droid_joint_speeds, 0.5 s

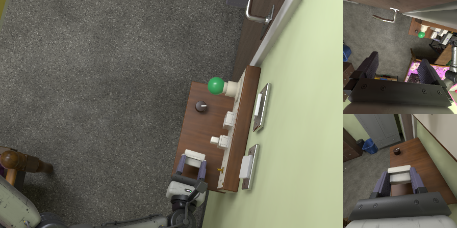R joints 55 35 -79 56 -29 61 80, 595 -175 66, 2 94 -33, 99 -6 -12, 47. L joints 121 24 -106 67 117 -98 42, 607 165 511, 0 0 -100, 0 -100 0, 94. Torso joints 390. Camera 570 -274 1393, -4 17 -99, 98 21 -1

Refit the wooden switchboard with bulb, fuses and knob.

[-0.14, 0.31, 0.04, 1.01, 0.39, -1.45, 1.02, 0.64, 0.00, 0.00, 0.00, 0.00, 0.00, 0.00, 0.00, 0.00, 0.000]
